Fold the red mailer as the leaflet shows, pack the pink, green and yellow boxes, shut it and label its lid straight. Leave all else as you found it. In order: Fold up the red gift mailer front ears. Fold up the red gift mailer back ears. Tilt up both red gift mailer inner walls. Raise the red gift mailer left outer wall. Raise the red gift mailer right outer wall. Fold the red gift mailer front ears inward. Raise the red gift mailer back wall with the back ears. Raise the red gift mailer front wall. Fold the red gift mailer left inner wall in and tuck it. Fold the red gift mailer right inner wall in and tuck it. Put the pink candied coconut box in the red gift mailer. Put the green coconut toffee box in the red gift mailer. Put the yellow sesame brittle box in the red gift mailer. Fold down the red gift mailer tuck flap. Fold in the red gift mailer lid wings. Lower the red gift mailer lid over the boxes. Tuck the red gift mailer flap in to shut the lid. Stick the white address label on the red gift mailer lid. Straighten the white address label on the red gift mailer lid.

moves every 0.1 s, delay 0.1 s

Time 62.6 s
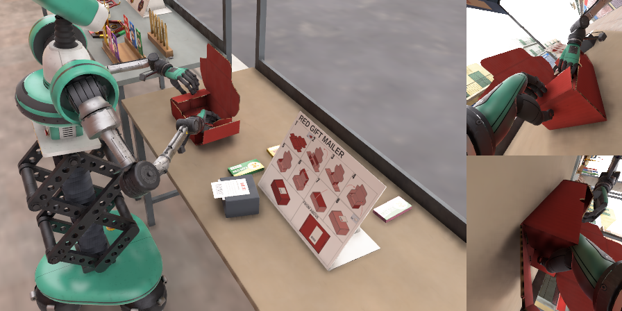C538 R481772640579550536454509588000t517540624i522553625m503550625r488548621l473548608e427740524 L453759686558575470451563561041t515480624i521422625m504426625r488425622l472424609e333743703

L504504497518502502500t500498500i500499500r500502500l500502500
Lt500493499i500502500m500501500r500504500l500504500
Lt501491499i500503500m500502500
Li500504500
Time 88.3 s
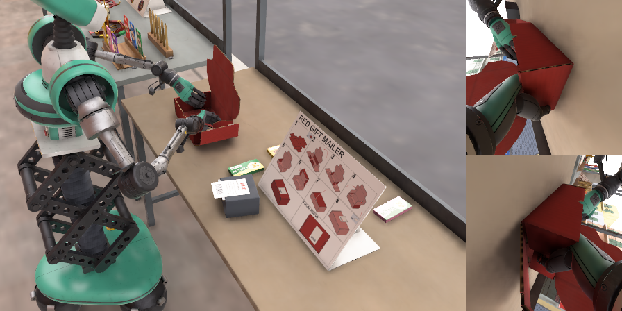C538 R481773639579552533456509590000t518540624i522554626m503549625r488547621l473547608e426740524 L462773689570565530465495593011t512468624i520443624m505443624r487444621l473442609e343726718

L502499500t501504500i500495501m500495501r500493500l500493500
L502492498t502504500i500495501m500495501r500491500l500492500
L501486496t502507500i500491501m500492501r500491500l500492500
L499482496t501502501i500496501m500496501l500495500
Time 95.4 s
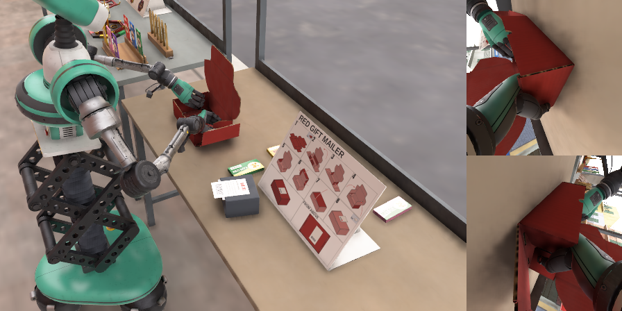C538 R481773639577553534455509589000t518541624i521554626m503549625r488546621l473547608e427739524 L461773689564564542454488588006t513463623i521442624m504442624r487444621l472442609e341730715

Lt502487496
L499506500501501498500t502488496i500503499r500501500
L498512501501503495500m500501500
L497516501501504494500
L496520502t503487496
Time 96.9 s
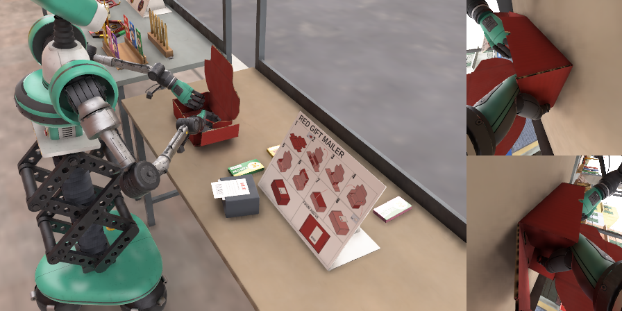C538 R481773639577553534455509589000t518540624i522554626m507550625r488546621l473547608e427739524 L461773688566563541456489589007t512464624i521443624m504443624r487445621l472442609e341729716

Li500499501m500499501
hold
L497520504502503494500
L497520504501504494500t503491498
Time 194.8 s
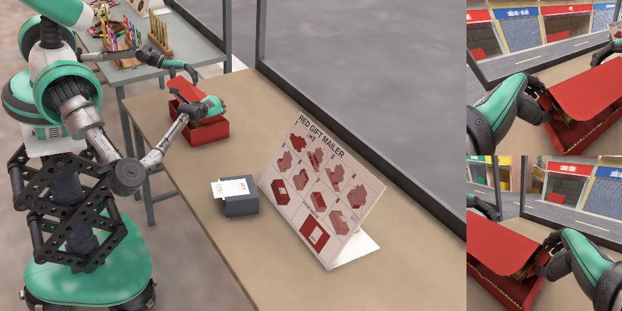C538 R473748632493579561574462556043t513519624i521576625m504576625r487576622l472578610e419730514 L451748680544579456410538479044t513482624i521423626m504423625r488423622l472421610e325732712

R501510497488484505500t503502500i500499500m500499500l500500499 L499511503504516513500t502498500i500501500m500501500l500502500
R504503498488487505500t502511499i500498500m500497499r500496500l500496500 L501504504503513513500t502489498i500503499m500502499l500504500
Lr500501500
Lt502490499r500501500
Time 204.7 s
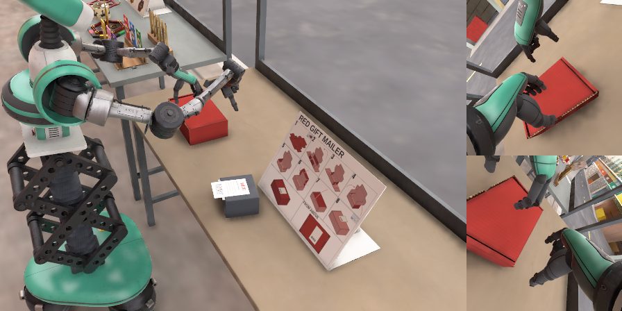C538 R495747651521597509463499593059t515495625i515595626m506544573r490540565l479539559e445712562 L452745654493600497405492469061t515491624i521415625m504415626r488415622l473415610e374720703

R511498493503519504500t500497499i500504499m500500501r500500501l500500501 L487499560500512498500t500496500i500504500m500504500r500504500l499498499
R511497493503520504500t500502499i500498499 L487498560500512498500t500496500i500503500m500502500r500505500l499502498
R510498492502520504500t500502499i500499499 L487498560501512498500t500499500i500501500r500501500l499498499
R510497492502520504500t500507499i500497499 L487498559501512498500t500496500i500505500m500505500r500505500l499499498
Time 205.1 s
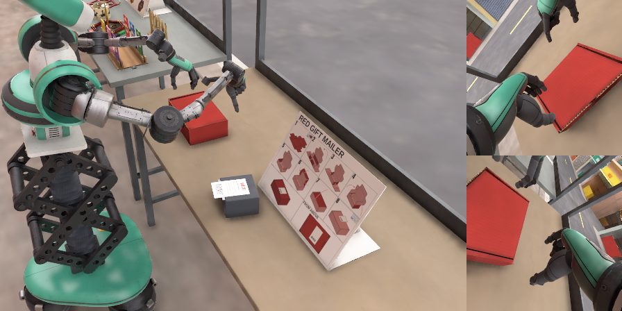C538 R499746648517598507490494599057t515497625i515594626m506543574r490540566l478539560e445712556 L448744678495600499401495486054t515487624i521418625m504418625r488419622l473419611e357717716

R511497492503519504500t500504500i500495500 L487499559501512498500t500496500m500505500r500505500l499500499
R511497492503519504500t500505500 L488498560501512498500t500490500i500510500m500509500l500508499
R511498492502520504500t500506500i500494500 L488499560501512498500t500496500i500505500m500505500r500505500l500510500
R511497492502520504500i500495500 L487498560501512498500t499493500i500505500m500505500r500506500
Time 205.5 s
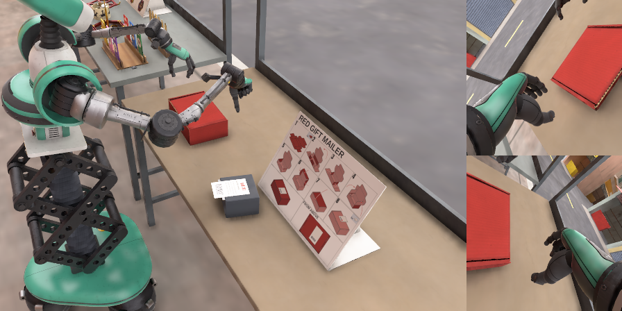C538 R503744644512599507518491598049t515503624i515589625m506543574r490540566l478539560e445712552 L443743703498600501400498503042t516481624i521425625m504424625r488424622l472422609e340711723

R511497492502520503500t500505500i500495500 L487499560501512498500t499497500i500505500m500505500r500506500l500505500e480486506
R511497492503520503500t500505500i500495500 L487498560501512498500t500492500m500505500r500506500l500505500
R511497492503519504500t500505500i500495500 L487498559501512498500t500496500i500505500m500505500r500506500l500505500
R509497494502516503500t500504500 L489499548500510498500t500496500i500505500m500505500l500504500
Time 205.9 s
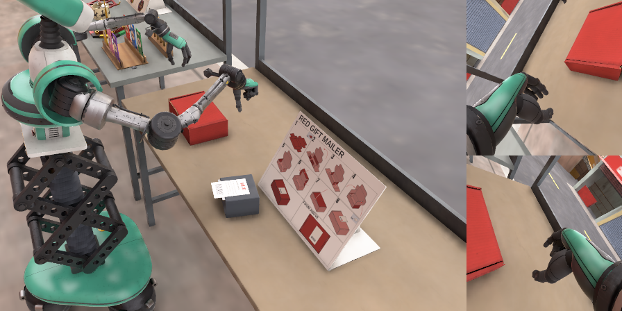C538 R508743641509599507545489588039t515509624i515583625m506543574r490540566l478539560e445713549 L438742728501600502402501520030t515476625i521431625m504430625r488431622l472429609e332706726

R505499496t500502500i500497500 L494500526500506499500i500501500m500501500
R501500499500503500500t500507500i500492500m500500498r500500498l501500499 Lt500493498i500503499m500502499
Rt500499500i500499500m500500501r501500500l501500500 Lt500499500i500501500m500501500
Rt500501500i500502500m500500501r500500501 L500499499t501494499i500504500m500502500
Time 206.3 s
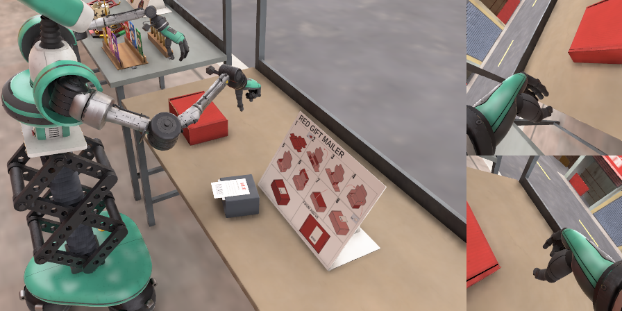C538 R510743640508599507556490582031t515514624i515577625m506544573r490540565l479539559e445713549 L436742738503600502404502528022t515471624i521435625m504434625r488435622l472432609e332706726

Rm500500501r500500501 Lt501490498i500506499m500503500 B498501496
Lt500499500i499500500m500501500 B493503485
Lt499504501i500498500 B485506468
B478509452
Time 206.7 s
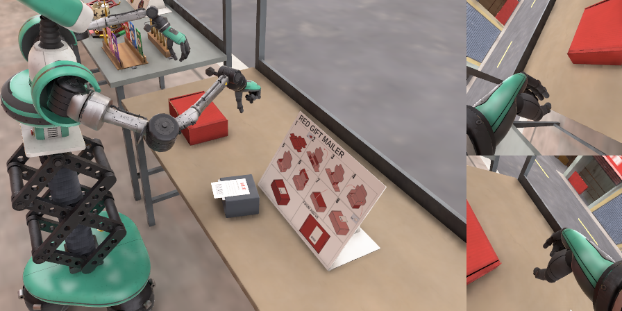C538 R509744636508599507558490581034t515514624i515580625m506544574r490540566l479539560e443713547 L438743735502600502405502530014t516466623i521438625m504436625r488435622l472432609e333706726

Lt500504501 B472511440
B469513432
B468514430
B470513433
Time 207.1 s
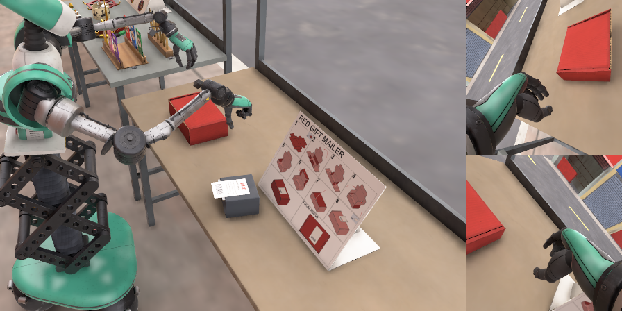C538 R500743605509599506571489570033t515514624i515580625m506544574r490540566l479539560e421713531 L447742715503600502411502546021t515471624i521436625m504436625r488435622l472432609e341706726

B474511443
B480508457
R501501500 B488505474
hold
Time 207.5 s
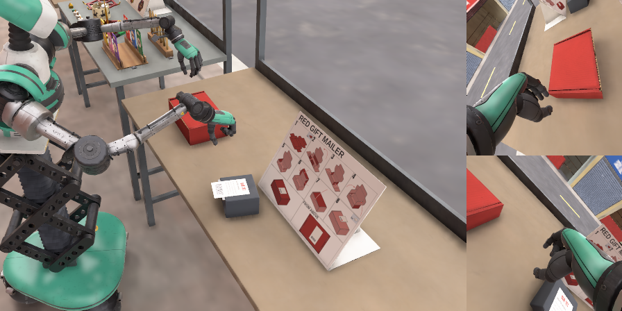C538 R488743582510599504580489559033t515514624i515580625m506544574r490540566l479539560e397713519 L452742699503600501419502559021t515471624i521436625m504436625r488435622l472432609e350706724

hold
hold
hold
hold
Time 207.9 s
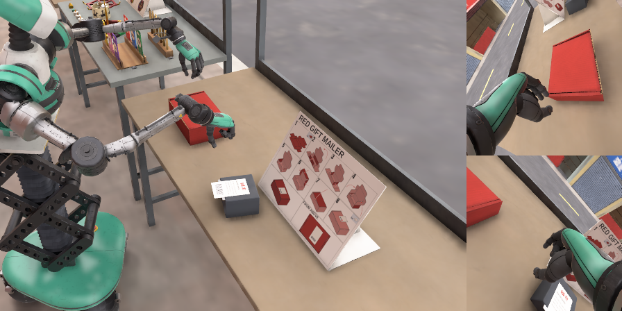C538 R488743581510599504581490558033t515514624i515580625m506544574r490540566l479539560e394713518 L453743698503600501420502560021t515471624i521436625m504436625r488435622l472432609e351706724

hold
hold
hold
R489500477503506494500t500502500i500498500 Lt500498500i500499500r500502500l500502500
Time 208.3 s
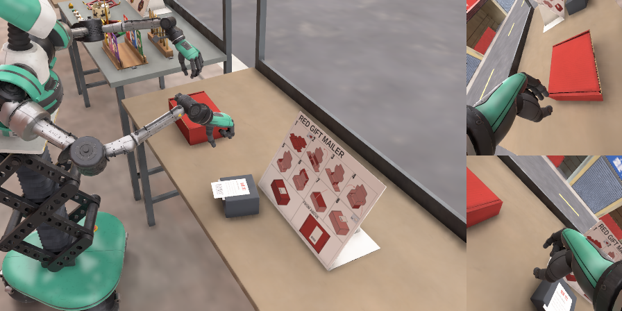C538 R487743581510599504581490558033t515514624i515580625m506544574r490540566l479539560e394713518 L453742698503600501420502559021t515471624i521436625m504436625r488435622l472432609e351706724

R476499453506512488500t500507500i500494500m500500499r500500499l500500499 L500500499t500494499i500502500m500501500r500503500l500504500
R468500439507515484500t500501500i500499500m500500499r499500500l499500500 L499499497500499500500t500498500i500501500m500502500l500502500
R467499441508515484500t500506500i500495500r500500499l500500499 L500498496t500498500i499500500m500501500r500503500l500504500
R468500443508514484500t500501500i500498500m500500501r500500501l500500501 Lt500494498i500502499m500502499
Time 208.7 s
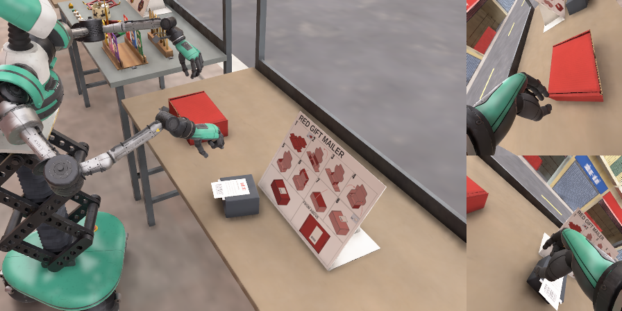C538 R479743563528596509586471543028t515517624i515577625m506544574r490540566l478539559e381716501 L453742697503600501419502559016t515468624i521437625m504437625r488438622l472435609e351706724

R470500445507514485500t500503500i500496500m500500501r501500500l501500500 L501501500t500497500i500504500m500504500r500503500l500504500
R473500450506513486500t500509499i500491499m500500498r500500498l500500498 L501501500500499500500i500503500
R476500455506512488500t500501500i500498500m500501500r499500500l501500500e456470473 Li500502501m500504501
R480500465505509490500t500507499i500492499m500500499r500500499l500500499e469468481 L500500499i500499500m500499500
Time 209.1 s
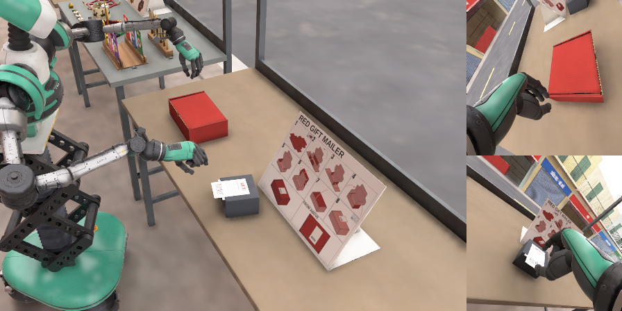C538 R468743541549587510584450522019t515523624i515571625m506543573r490540565l479539559e356711483 L453743697503600501419502558010t515465624i521439625m504440625r488441622l472439609e352706724

R489500482t500497500i500503500m500500502r500500501l500500501 Lt501494498i500503499m500501499
Lt500501500i500501500m500501500
R500499500500500500500m500500501r500500501 Lt500495499i500503500m500503500
L500500500t501491497i500505499m500504499
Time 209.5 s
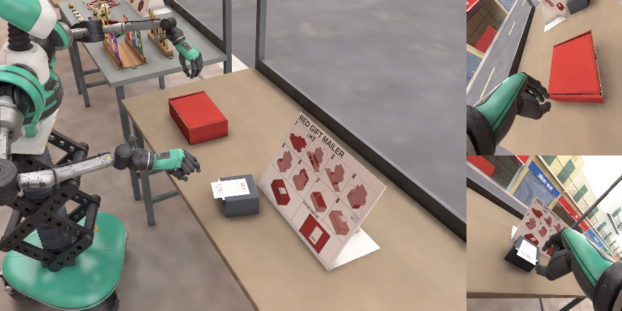C538 R464743535555583510582444515021t515522624i515572625m506544574r490540566l478539559e348702478 L453743697503600501419502558007t515463623i521441625m504442625r488441622l472439609e352706724

Lt501486495i500507497m500504498
Lt500505502i500499501m500499501
Lt499509503m500497501
hold
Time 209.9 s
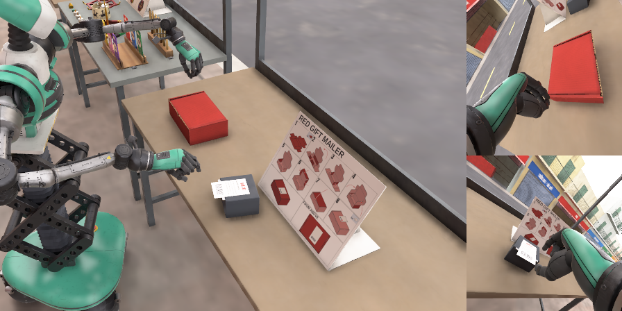C538 R464742534555583510582444515022t515521624i515573625m506544574r490540566l478539559e348702478 L453743697503600501419502558000t516458623i521443625m504444625r488441622l472439609e352706724

R499500500
hold
hold
R500499500
R500500500t500501500
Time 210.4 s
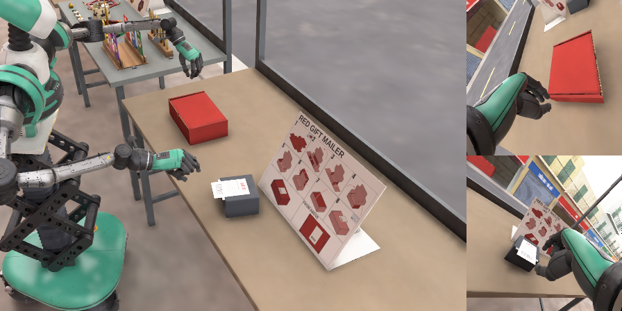C538 R464742534555583510582444515022t515521624i515573625m506544574r490540566l478539559e348702478 L453743697503600501419502558008t515465624i521441626m504442625r488441622l472439609e352706724

R501510502501500493500t500502500i500499500e493524505
R502523504503500485500t500500501i500501500e480560517
R501533502504500482500t500503500i500497500e471581530
R501531500504500482500i500498500e468582544
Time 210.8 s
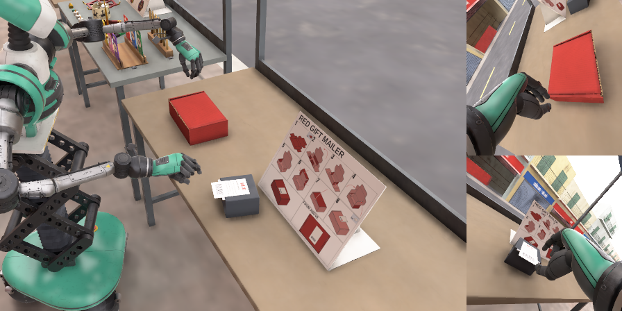C538 R465748536565575512574434514021t515522624i515573625m506544574r490540566l478539559e345712481 L453743697503600501419502558008t515465624i521441626m504442625r488441622l472439609e352706724

R503529500503501483500i500499500e470580559
R510525502502501485500t500503500i500496500e481574575
R517524503502501487500t500502500i500498500e495566590
R524517506502500491500t500506499i500494499m500500497r500501498l501500498e512544577
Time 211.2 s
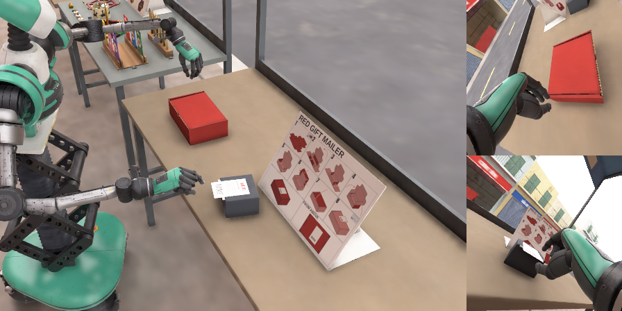C538 R468758536580558514557419511016t515525624i516570625m506543574r490540566l478539559e334744503 L453743697503600501419502558008t515465624i521441626m504442625r488441622l472439609e352706724

R528510507t499503500i499498500m499500500r500501500l501500500
R528502506t499503500i499497500m500500501r500500501
R525499504m500500502r500500501l500500501
R516499503t500503500i500496500
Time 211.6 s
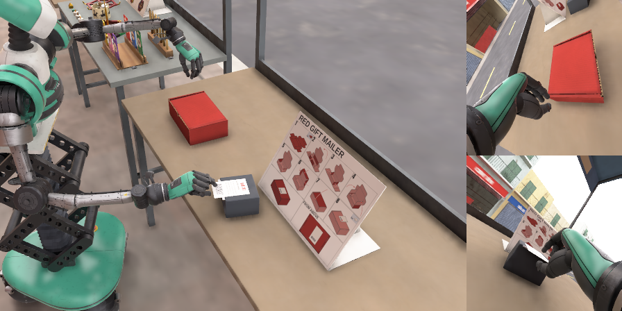C538 R480761538583553515553415510011t515529624i515567625m506543574r490540566l479539559e343755523 L453743697503600501419502558008t515465624i521441626m504442625r488441622l472439609e352706724

R507499501i500496500
Rt500503500i500496500
Rt500503500i500496500
Ri500496500
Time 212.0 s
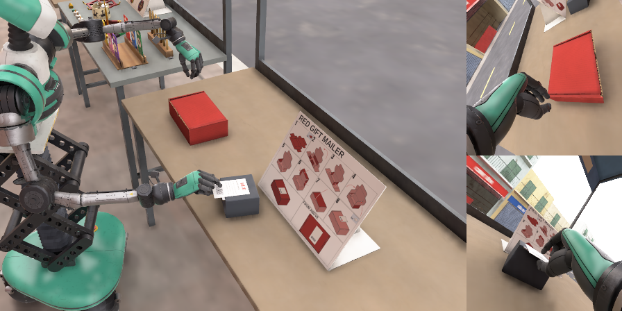C538 R483761539583553515553415510006t515532624i515563625m506543574r490541566l479539559e347754524 L453743697503600501419502558008t515465624i521441626m504442625r488441622l472439609e352706724

Rt500503500i500496500
Rt500503500i500496500
Rt500503500i500496500
Rt500503500i501496500
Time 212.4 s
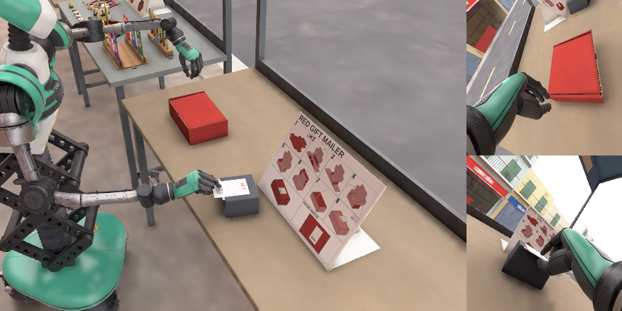C538 R483761539583553515553415509000t515536624i516558625m506543574r490541566l479539559e347754524 L453743697503600501419502558008t515465624i521441626m504442625r488441622l472439609e352706724

Rt500503500i501495500
Rt500503500i501495500
Rt500503501i500495500
Rt500501500i500498499
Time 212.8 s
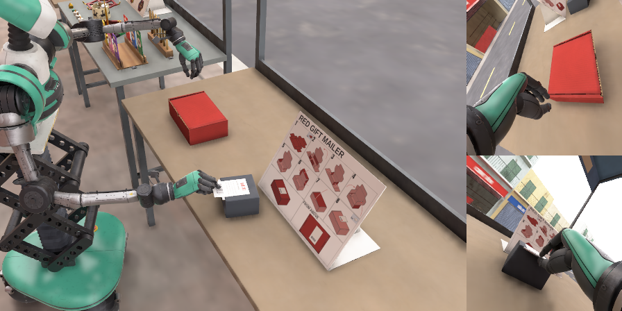C538 R482761539583553515553415509000t515538624i517554626m506543574r490541566l479539559e347754524 L453743697503600501419502558008t515465624i521441626m504442625r488441622l472439609e352706724

Rt501505498i501494497m500500498r500500499l500500499
Rt501510496i502491496m500500497r500500497l500500497
Rt501512495i502491496m500500497l501500497
Ri501492496m500500497r500500497
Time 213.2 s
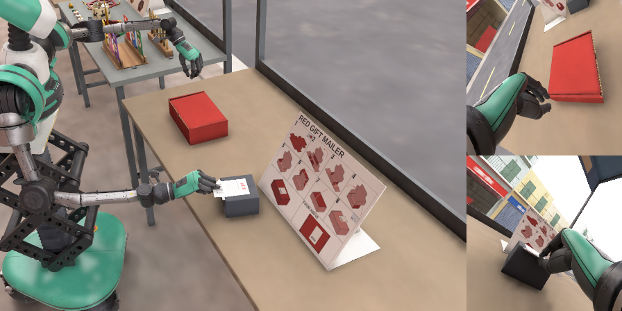C538 R483761539583553515552415509000t515538624i517551625m506543572r490540564l479539558e347754524 L453743697503600501419502558008t515465624i521441626m504442625r488441622l472439609e352706724

R500501500500500500500i501492496m500500497r500500497l501501497
Ri501492496m500500497
Rm500500497r500500497
Ri501493496m500500497r500500497l500500498
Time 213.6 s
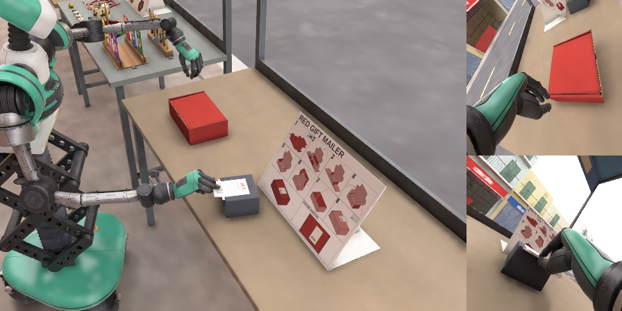C538 R483761539584553515552415509000t515538624i517551625m506544569r490540561l479540554e347754525 L453743697503600501419502558008t515465624i521441626m504442625r488441622l472439609e352706724

R500498500
R499493500m500500497r499501497l500500498
R499486500
R498480500t501507498i502490496m500500497l500501499
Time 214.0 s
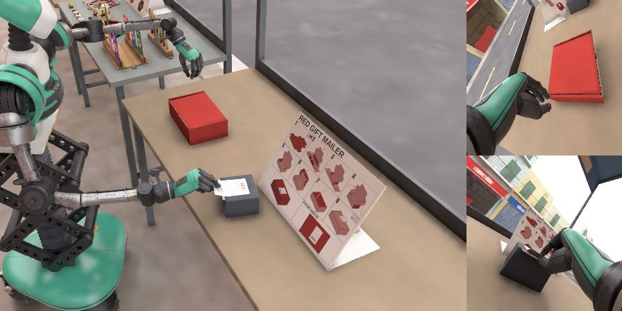C538 R483759539583553515552415509000t515541623i517553625m506544565r490541558l479540552e347754523 L453743697503600501419502558008t515465624i521441626m504442625r488441622l472439609e352706724

R499473500
R501468500m500501498r500501499l500501499
R503461500
R504456501
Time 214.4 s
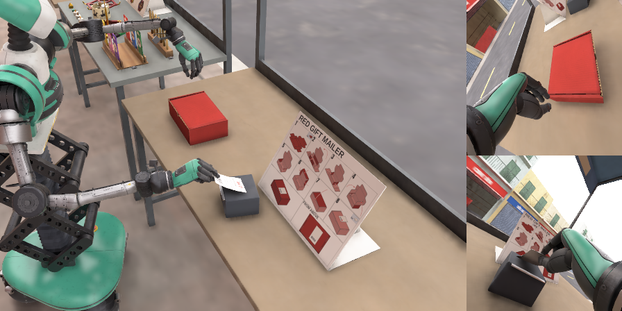C538 R483748539583553515552415509000t515541623i517552625m506544563r490542557l478541551e348747510 L453743697503600501419502558008t515465624i521441626m504442625r488441622l472439609e352706724

R499464516
R492481539501498500500
R488495557501497500500e511502507
R487498563501497500500
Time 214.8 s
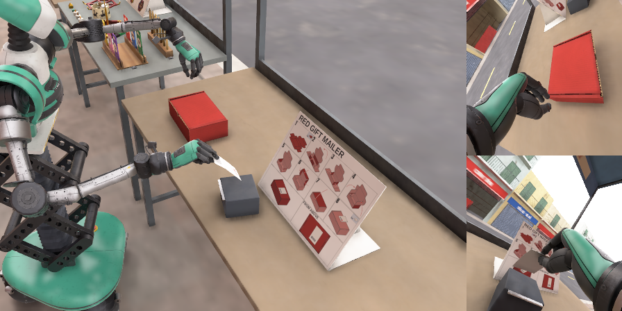C538 R482736549583553517552415509000t515541623i517552625m506545563r490542556l478541551e354736498 L453743697503600501419502558008t515465624i521441626m504442625r488441622l472439609e352706724

R487498562501497500500
R487499561502497501500
R487499561502496501500e514513526
R487498562e514512529
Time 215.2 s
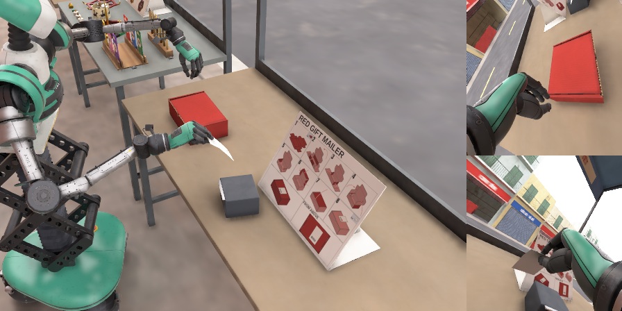C538 R477736575582553521553416510000t515541623i517552625m506545563r490542556l478541551e359740506 L453743697503600501419502558008t515465624i521441626m504442625r488441622l472439609e352706724

R487498562501497500500e513513533
R487499562502497500500e512513536
R487500561502496501500e511513538
R487498561501496501500e510511540
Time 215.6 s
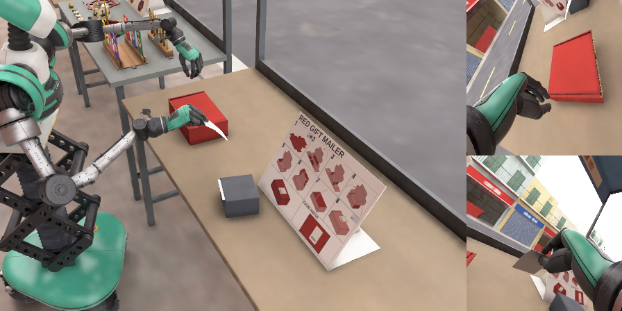C538 R471735601581553525552415510000t515541623i517552625m506545563r490542556l478541551e365746520 L453743697503600501419502558008t515465624i521441626m504442625r488441622l472439609e352706724

R487498561501497500500e509509542
R487498561501497500500e508506544
R486499561502497501500e506503544
R486498561502497501500e505500545
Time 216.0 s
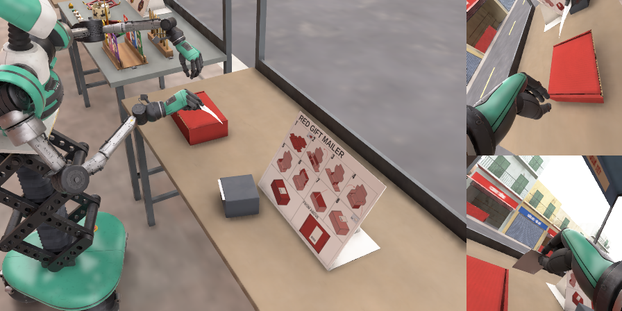C538 R466735626579553530553416512000t515541623i517552625m506545563r490542556l478541551e369750537 L453743697503600501419502558008t515465624i521441626m504442625r488441622l472439609e352706724

R487498561501497500500e504498546
R487499561501496500500e506494544
R490499546e508492531
R495499522
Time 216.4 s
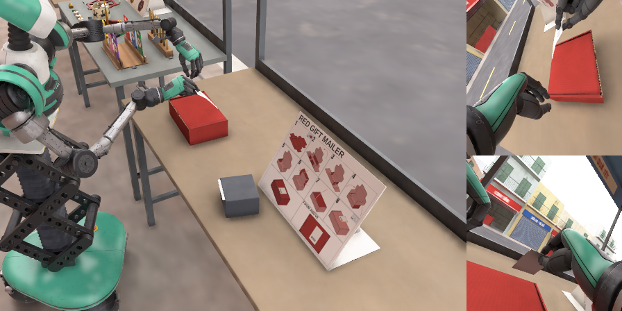C538 R461734652577553535552416512000t515541623i517552625m506545563r490542556l478541551e371749556 L453743697503600501419502558008t515465624i521441626m504442625r488441622l472439609e352706724

hold
hold
hold
hold
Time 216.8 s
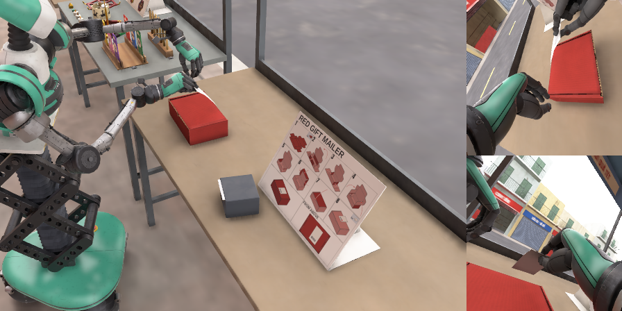C538 R460734654577553535552416512000t515541623i517552625m506545563r490542556l478541551e372747559 L453743697503600501419502558008t515465624i521441626m504442625r488441622l472439609e352706724

hold
hold
hold
R495512500501502498500 L506500489500502500500
R489524501502503497500 L511501478500505500500
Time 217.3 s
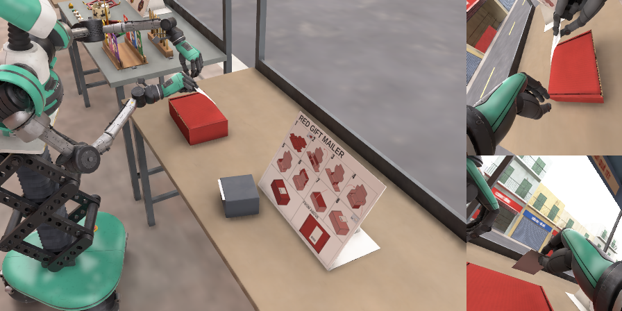C538 R460734654577553535552416512000t515541623i517552625m506545563r490542556l478541551e372747559 L453743697503600501419502558008t515465624i521441626m504442625r488441622l472439609e352706724

R487530500 L514501471501506500500
R490526498501501499500 L515500471501506500500
R492524496 L514500472500506500500
R493524496 L514500472500506500500
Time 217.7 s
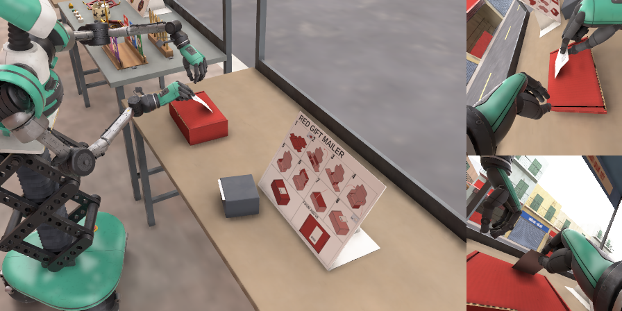C538 R456744654580550534550414509000t515541623i517552625m506545563r490542556l478541551e367750559 L458743687503600502423501564008t515465624i521441626m504442625r488441622l472439609e359708719

R494521497499500502500 L514501472500506500500
R495517498498500504500 L514501472500506499500
R497512498497500506500e498501499 L514501472500506499500
R498508499497500507500 L513500474501505500500
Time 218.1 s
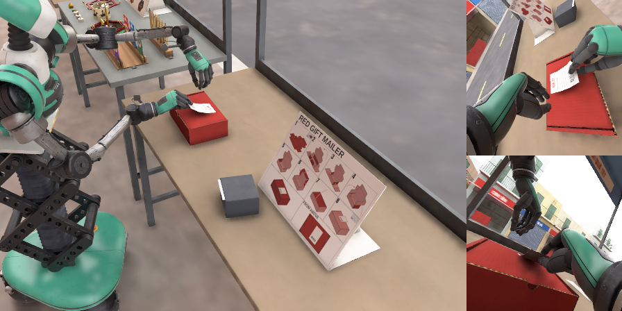C538 R454753653578553533552415510000t515541623i517552625m506545563r490542556l478541551e364752558 L464744675503600501429501570008t515465624i521441626m504442625r488441622l472439609e368710713

R499503500498500505500t502507498i501491497r500501499l500501500 L508500483500503500500
L503500493
hold
hold
